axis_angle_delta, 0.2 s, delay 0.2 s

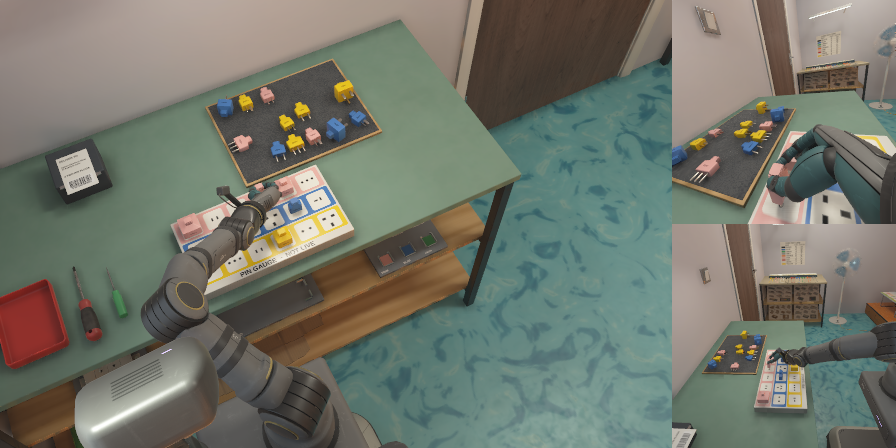R 600 -143 86, 80 1 -60, -3 -100 -5, 4, tips 12 27 104, 14 52 105, 5 34 54. Base. Camera -311 66 1415, 48 -21 -85, -44 -90 -3

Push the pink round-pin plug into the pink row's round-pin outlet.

position: 0.0 0.0 -0.6; gripper: 0.0; thumb: 0.2 1.4 -0.4; index: 0.2 -1.3 -0.5; middle: 0.0 0.0 0.0
base: 0.0 0.0 0.0
